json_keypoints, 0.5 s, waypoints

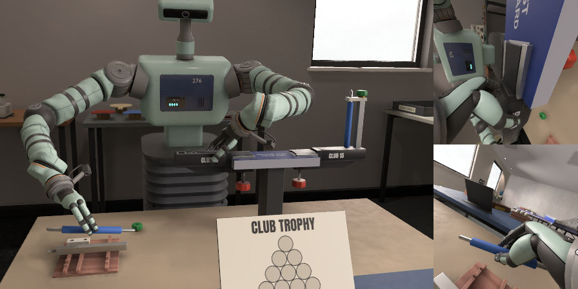R 646 -285 102, 23 51 -83, 93 13 33, 11, tips 12 26 105, 18 49 106, 3 50 105. L 495 18 221, 0 -66 -75, 100 -1 0, 34, tips 12 -12 105, 18 -59 105, 4 -59 105. Base. Camera 1562 -181 498, -96 19 -22, 19 98 2
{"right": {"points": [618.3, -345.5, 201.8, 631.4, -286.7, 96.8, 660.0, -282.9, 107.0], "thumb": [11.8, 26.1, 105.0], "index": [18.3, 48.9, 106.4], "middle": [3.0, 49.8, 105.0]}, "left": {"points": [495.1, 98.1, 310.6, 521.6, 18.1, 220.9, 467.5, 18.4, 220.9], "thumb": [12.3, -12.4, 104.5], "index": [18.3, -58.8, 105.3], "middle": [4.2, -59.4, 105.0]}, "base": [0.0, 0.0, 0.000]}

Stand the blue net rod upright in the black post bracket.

{"right": {"points": [594.3, -270.5, 299.8, 631.3, -224.4, 194.9, 644.0, -213.6, 206.0], "thumb": [13.9, 39.8, 101.1], "index": [17.6, 39.0, 103.2], "middle": [3.3, 47.1, 104.1]}, "left": {"points": [494.9, 99.3, 311.4, 514.0, 19.4, 221.8, 474.8, 19.7, 221.7], "thumb": [15.2, -47.4, 93.5], "index": [17.1, -37.8, 98.1], "middle": [4.3, -47.2, 100.2]}}
